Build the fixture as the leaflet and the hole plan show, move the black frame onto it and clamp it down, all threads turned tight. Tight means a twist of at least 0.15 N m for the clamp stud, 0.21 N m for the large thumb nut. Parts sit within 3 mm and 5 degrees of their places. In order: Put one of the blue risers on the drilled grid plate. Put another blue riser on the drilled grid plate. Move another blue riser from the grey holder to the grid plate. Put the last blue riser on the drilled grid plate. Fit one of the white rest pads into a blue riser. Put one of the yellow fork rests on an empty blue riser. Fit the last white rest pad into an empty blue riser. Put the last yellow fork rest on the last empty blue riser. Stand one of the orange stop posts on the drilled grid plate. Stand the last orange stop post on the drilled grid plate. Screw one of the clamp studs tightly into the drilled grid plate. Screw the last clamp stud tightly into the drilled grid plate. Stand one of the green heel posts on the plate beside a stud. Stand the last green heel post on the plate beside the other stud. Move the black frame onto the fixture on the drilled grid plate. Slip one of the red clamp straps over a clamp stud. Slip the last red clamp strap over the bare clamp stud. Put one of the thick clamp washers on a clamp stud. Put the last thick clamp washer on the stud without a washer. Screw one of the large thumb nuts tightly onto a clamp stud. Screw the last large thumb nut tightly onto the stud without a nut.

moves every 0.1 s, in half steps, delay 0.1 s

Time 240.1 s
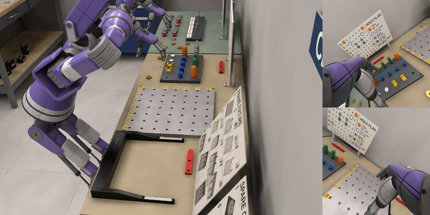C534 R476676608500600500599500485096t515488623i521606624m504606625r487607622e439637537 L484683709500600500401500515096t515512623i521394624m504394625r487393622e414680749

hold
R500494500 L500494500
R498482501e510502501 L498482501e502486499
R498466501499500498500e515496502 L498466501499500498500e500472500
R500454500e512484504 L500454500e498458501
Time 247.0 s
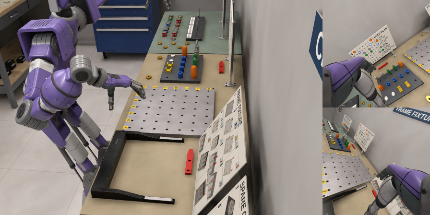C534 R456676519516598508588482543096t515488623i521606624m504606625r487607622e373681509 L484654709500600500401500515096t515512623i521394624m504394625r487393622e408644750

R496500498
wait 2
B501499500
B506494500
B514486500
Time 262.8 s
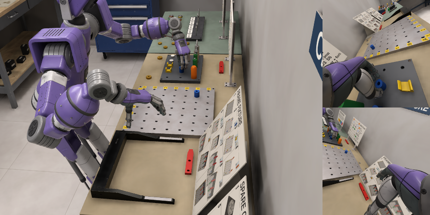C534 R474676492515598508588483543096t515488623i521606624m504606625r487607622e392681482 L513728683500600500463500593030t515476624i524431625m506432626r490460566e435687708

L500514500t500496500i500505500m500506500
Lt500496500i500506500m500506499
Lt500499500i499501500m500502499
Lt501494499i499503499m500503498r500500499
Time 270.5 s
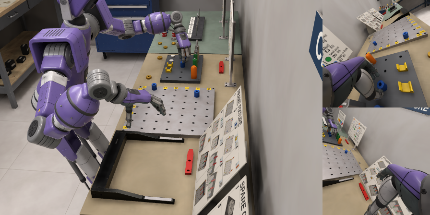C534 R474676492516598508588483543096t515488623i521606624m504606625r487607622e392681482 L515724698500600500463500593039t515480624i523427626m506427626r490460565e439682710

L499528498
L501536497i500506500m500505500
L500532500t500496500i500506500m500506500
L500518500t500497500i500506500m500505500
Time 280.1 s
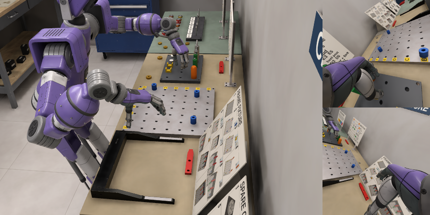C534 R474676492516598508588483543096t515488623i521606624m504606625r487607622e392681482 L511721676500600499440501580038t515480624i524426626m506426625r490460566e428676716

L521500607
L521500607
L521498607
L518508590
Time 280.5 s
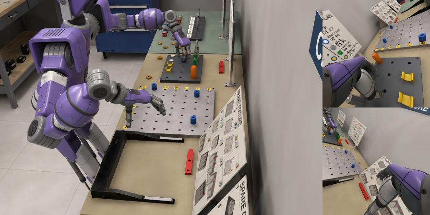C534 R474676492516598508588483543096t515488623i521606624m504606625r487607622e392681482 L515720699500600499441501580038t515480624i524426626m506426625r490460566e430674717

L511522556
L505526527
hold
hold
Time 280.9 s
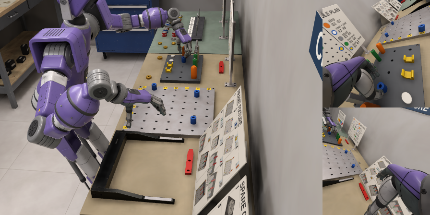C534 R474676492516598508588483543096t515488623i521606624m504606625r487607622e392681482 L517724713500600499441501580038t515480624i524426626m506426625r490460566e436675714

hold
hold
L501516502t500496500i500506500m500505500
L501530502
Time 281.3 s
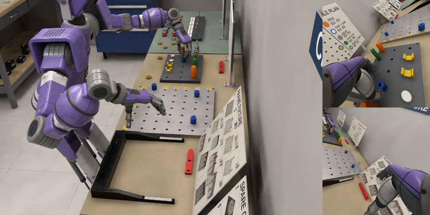C534 R474676492516598508588483543096t515488623i521606624m504606625r487607622e392681482 L517724713500600500440500580038t515480624i524426626m506426625r490460566e436675714

L502534499t500496500i500506500m500505500
L502530499t500496500i500506500m500505500
L500518500i500506500m500505500
Lt500497500i500506500m500505500
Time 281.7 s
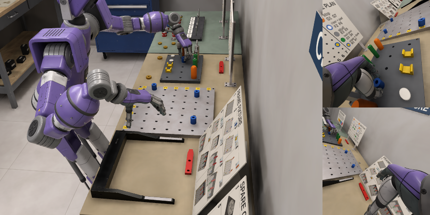C534 R474676492515598508588483543096t515488623i521606624m504606625r487607622e392681482 L518731713500600500440500580028t515475624i524433626m506432626r490460566e437678713

Lt500496500i500506500m500506500
Li499501500m500505500
Lt500499500i499503499m500501499
Lt500494498i499506498m500502498r500500499
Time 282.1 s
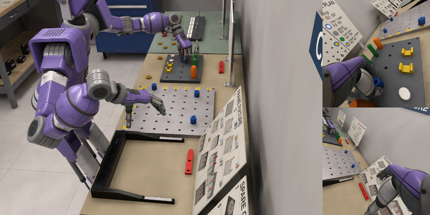C534 R474676492516598508588483543096t515488623i521606624m504606625r487607622e392681482 L518731713500600500440500580021t515473625i525437626m506438626r490460566e437678712

Lt501489497i499509497m500505497r500500497
Lt501485496i498509497m500507497
L500494500i498509497r500500497
L500486500r500500497
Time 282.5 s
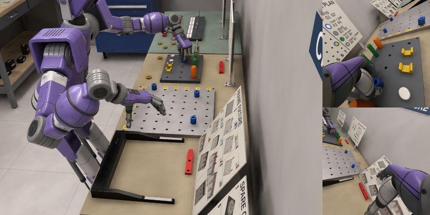C534 R474676492515598508588483543096t515488623i521606624m504606625r487607622e392681482 L518731713500600500440500580019t515472624i524438626m506438625r490460564e437678712

L501470502
L499460498r500500497
L494460483r500499497
L487466463
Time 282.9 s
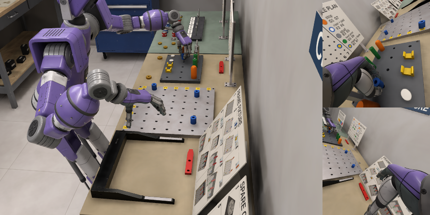C534 R474676492516598508588483543096t515488623i521606624m504606625r487607622e392681482 L518726713500600500440500580019t515472624i524438626m506438625r490460561e436676714

L476480435r500499497
L468494409
L462500396
L463500394t502486496r500499499e466496509
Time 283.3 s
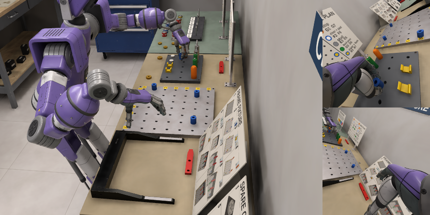C534 R474676492515598508588483543096t515488623i521606624m504606625r487607622e392681482 L513721700500600501440500580019t515472624i524438626m506438625r490459557e428674717

L464500395
L462502396
L462502396
L464500395
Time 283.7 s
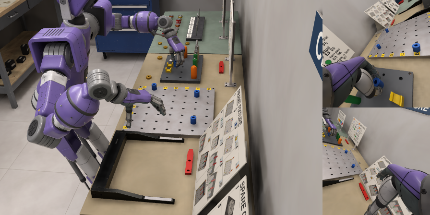C534 R474676492515599508588483543096t515488623i521606624m504606625r487607622e392681483 L505721677500600501440499580019t515472624i524438626m506438625r490458556e422674719

L464500395
L464500395
L464500395
L463500394
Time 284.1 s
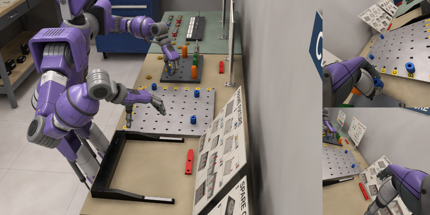C534 R474676492515599508588483543096t515488623i521606624m504606625r487607622e392681483 L497721654500600501440500580019t515472624i524438626m506438625r490458556e424677717

L464500395
L462500396
L461500395
L464500395e536572424
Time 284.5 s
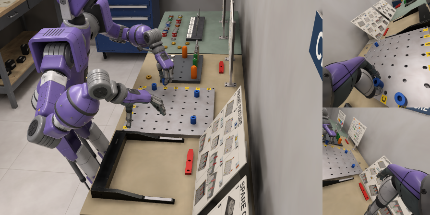C534 R474676492515599508588483543096t515488623i521606624m504606625r487607622e392681483 L489722631500600500440500580019t515472624i524438626m506438625r490458556e431689708

L463500394
L463500398
L462500396
L462502396
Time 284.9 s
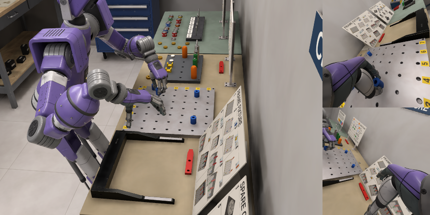C534 R474676492515599508588483543096t515488623i521606624m504606625r487607622e392681482 L481722608500600500440500580019t515472624i524438626m506438625r490458556e439704690

L464500395
L465500397
L462500396
L461500395t503485496m499506498r500499500
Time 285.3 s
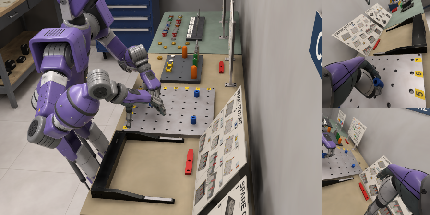C534 R474676492515599508588483543096t515488623i521606624m504606625r487607622e392681482 L474722586500600500440500580019t515472624i524438626m506438625r490458556e444712668

L463500398e523498411
L467504403e522492421
L477516432e503498447
L484526458
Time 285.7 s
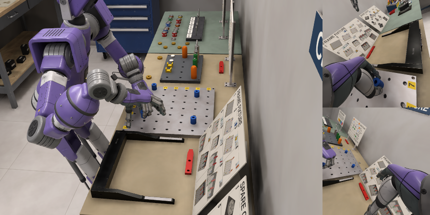C534 R474676492515599508588483543096t515488623i521606624m504606625r487607622e392681482 L466722563500600501440500580019t516472624i524438626m506439625r490457556e448713647

L492520484
L498508497
hold
hold
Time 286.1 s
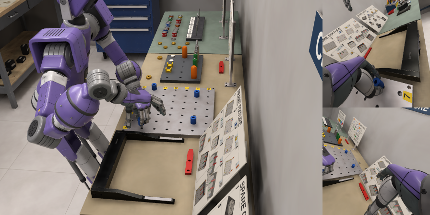C534 R474676492515598508588483543096t515488623i521606624m504606625r487607622e392681482 L464726558500600500440500580019t516472624i524438626m506439625r490457556e446714643

L500506500
L500514500
L500516500t501485496m500504499
L500516500
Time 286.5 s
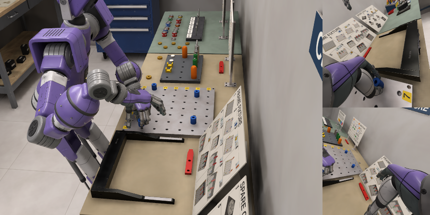C534 R474676492515598508588483543096t515488623i521606624m504606625r487607622e392681482 L464728558500600500440500580019t516472624i524438626m506439625r490457556e446714644

L501518502
L503516501
L502510499
L500504500
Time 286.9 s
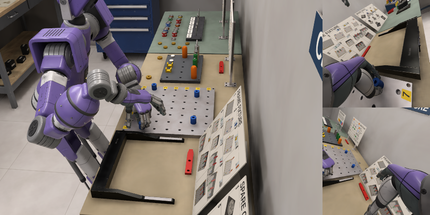C534 R474676492516598508588483543096t515488623i521606624m504606625r487607622e392681482 L464731558500600500440500580019t515472624i524438626m506438625r490457556e445715645

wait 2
Lt501493498i499505499m500503499
Lt500499500i500500501m500500501
Lt500501500i500499500m500499500
Lt500501500i500498500m500498500
Lt500502500i500498499m500497499
Lt500503500i500497500m500497500
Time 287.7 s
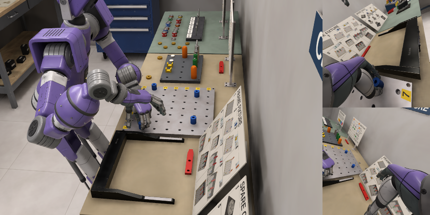C534 R474676492515598508588483543096t515488623i521606624m504606625r487607622e392681482 L464732558500600500440500580022t514474624i524436626m506437626r490457556e444715646

Lt500507500i500491500m500491500r500502504
Lt500505500r500501505
Lt501502500i499494499r500501505
Lr500501505
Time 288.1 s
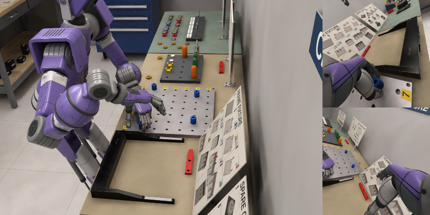C534 R474676492516598508588483543096t515488623i521606624m504606625r487607622e392681482 L464732558500600500440500580036t514479624i524428626m506428626r490458560e444715646

Lr500501505
Lm501500500r500501504
hold
hold
L500490500
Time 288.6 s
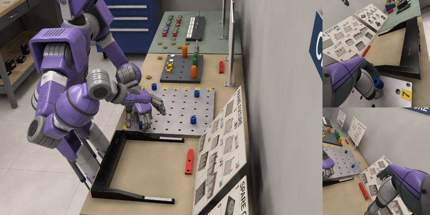C534 R474676492516598508588483543096t515488623i521606624m504606625r487607622e392681482 L464732558500600500440500580037t515479624i523427625m506427626r490459566e444715646

L500472500i500501500
L501460506
L506458517
L518470541
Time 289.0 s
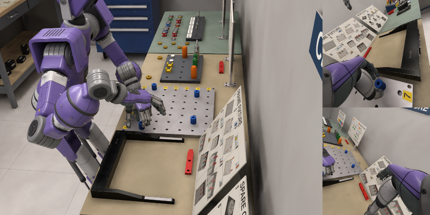C534 R474676492516598508588483543096t515488623i521606624m504606625r487607622e392681482 L464726558500600500440500580036t515479624i523428625m507427626r490459566e446714644

L529484571
L536496593
L539500598
L540498600
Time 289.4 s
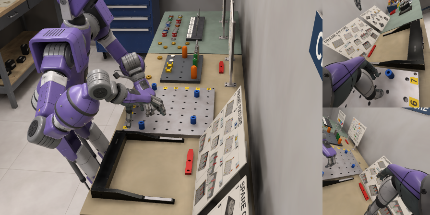C534 R474676492516598508588483543096t515488623i521606624m504606625r487607622e392681482 L470722572500600500440500580036t515479624i523428625m507427626r490459566e447712656

L538498596e494470602
L539498598
L539500598
L538500601
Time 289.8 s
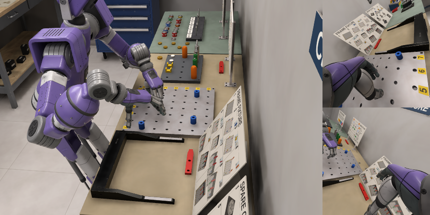C534 R474676492516598508588483543096t515488623i521606624m504606625r487607622e392681483 L478722594500600500440500580036t515479624i523428625m507427626r490459566e446706678

L537498599
L536500600
L534500601
L530498603
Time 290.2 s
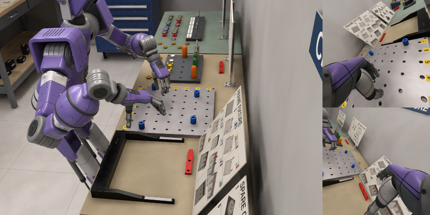C534 R474676492516598508588483543096t515488623i521606624m504606625r487607622e392681483 L486722615500600500441500580036t515479624i523428625m507427626r490459566e439695699

L528498603
L526500604
L522500604
L517500600
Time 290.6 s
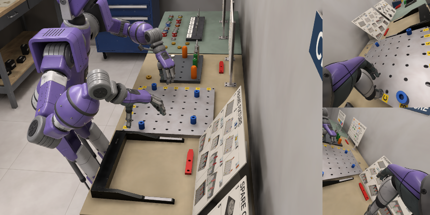C534 R474676492516598508588483543096t515488623i521606624m504606625r487607622e392681483 L492721638500600500441500580036t515479624i523428625m507427626r490459566e431678715

L517498600
L514498588501502502500e501364525
L509498576
L509498576500498500500
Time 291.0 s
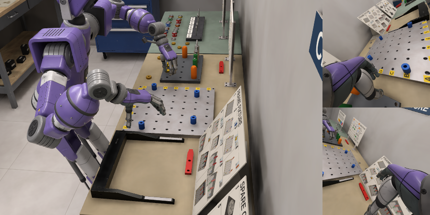C534 R474676492516598508588483543096t515488623i521606624m504606625r487607622e392681483 L495721659500600500441500581036t515479624i523428625m507427626r490459566e427652723

L509498576
L510498593
L506498602
L508498608
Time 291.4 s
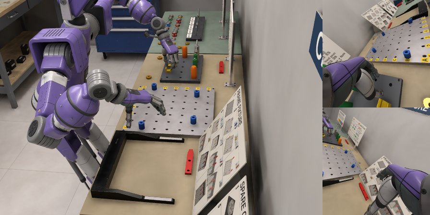C534 R474676492516598508588483543096t515488623i521606624m504606625r487607622e392681482 L497721677500600500440500580036t515479624i523428625m507427626r490459566e427634723

L506498606
L505500605
L507504599
L507514596
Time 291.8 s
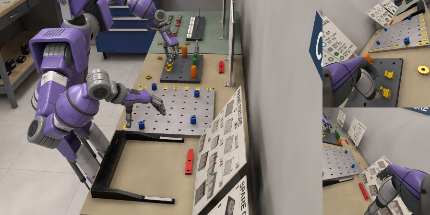C534 R474676492516598508588483543096t515488623i521606624m504606625r487607622e392681482 L499720700500600499441501580036t515479624i523428625m507427626r490459566e424635723

L505526577
L502542541
L502544511
L500528500
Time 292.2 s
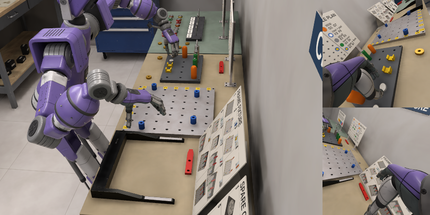C534 R474676492516598508588483543096t515488623i521606624m504606625r487607622e392681482 L500726716500600499441501581036t515479624i523428625m507427626r490459566e425643724

hold
hold
L502516499t500499500m500502499
L502530499t500496500i500504500m500506499
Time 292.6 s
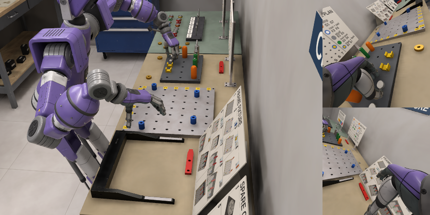C534 R474676492516598508588483543096t515488623i521606624m504606625r487607622e392681482 L500729716500600500441500580036t515479624i523428625m507427626r490459566e426645724

L501522497m500505500
Lt500496500m500504500
L500502500t500496500i500504500m500504500
L500502500t500496500m500505500
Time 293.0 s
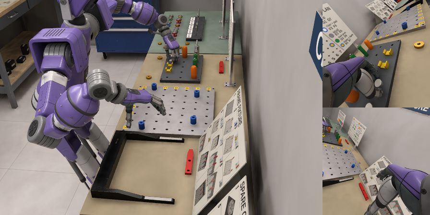C534 R474676492516598508588483543096t515488623i521606624m504606625r487607622e392681482 L500733716500600500441500580028t515475624i523432625m507433625r490459566e427648723

Li500504500
Lt500496500i500504500m500505500
Lt500496500i500504500m500505500
Lt500495500i500504500m499500500
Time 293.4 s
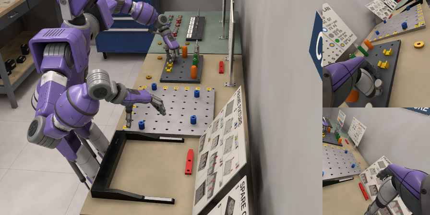C534 R474676492516598508588483543096t515488623i521606624m504606625r487607622e392681482 L500733716500600500441500580021t515472624i523436625m507437625r490459566e427648723

Lt500498499i500501500m500501499
Lt500493498i500502499m500503498r500500499
L500496500t501488496i499504498m500507497r500500497
L500486500t501487496i499506498
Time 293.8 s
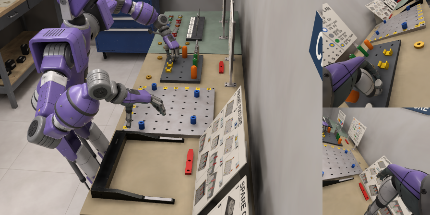C534 R474676492515598508588483543096t515488623i521606624m504606625r487607622e392681482 L500733716500600500441500580019t515471624i524437625m506438625r490459566e427648723

L500472500t501488497r500500497
L501460497r500500497
L505456485
L510456466r500500497
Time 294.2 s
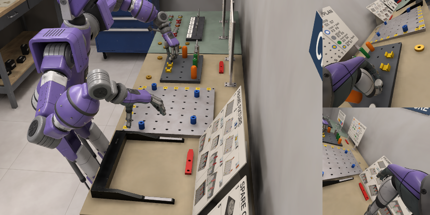C534 R474676492516598508588483543096t515488623i521606624m504606625r487607622e392681482 L500728716500600500441500580017t516470624i524437625m506439625r490459562e426644724

L519464435
L526472409r500499497
L530478395
L531478394
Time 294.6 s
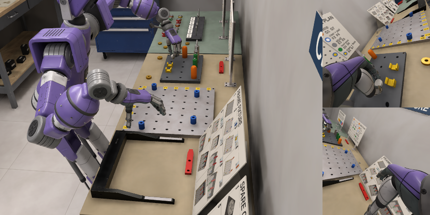C534 R474676492515599508588483543096t515488623i521606624m504606625r487607622e392681482 L504720703500600500441500580017t516470624i524437625m506439625r490459559e425641724

L531480394t500489497r500499498
L528484396
L530486395
L531488397
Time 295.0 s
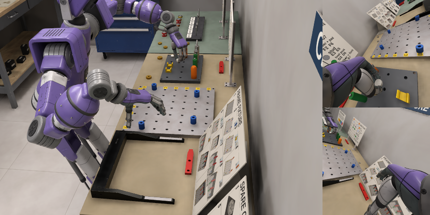C534 R474676492515599508588483543096t515488623i521606624m504606625r487607622e392681482 L510716680500600500441500581017t516470624i524437625m506439625r490458556e430652722

L531492394
L530496395
L530500395
L530504395
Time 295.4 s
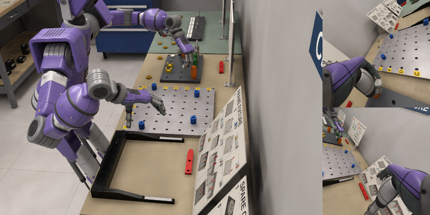C534 R474676492515599508588483543096t515488623i521606624m504606625r487607622e392681482 L517714657500600500441500580017t516470624i524437625m506439625r490458556e441669715

L530508395
L530510395499500498500
L529508398
L527510402
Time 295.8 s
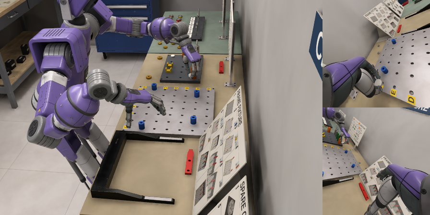C534 R474676492515599508588483543096t515488623i521606624m504606625r487607622e392681482 L524715634500600500441500580017t516470624i524437625m506439625r490458556e455679701

L520522429
L510532459
L504522483
L501508497
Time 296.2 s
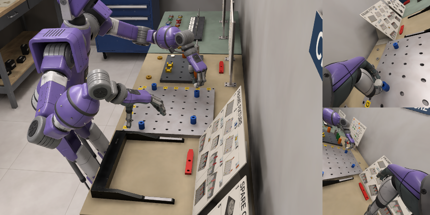C534 R474676492515599508588483543096t515488623i521606624m504606625r487607622e392681482 L528720618500600500441500580017t516470624i524437625m506439625r490458556e462685688

hold
hold
L500508500
L500518500
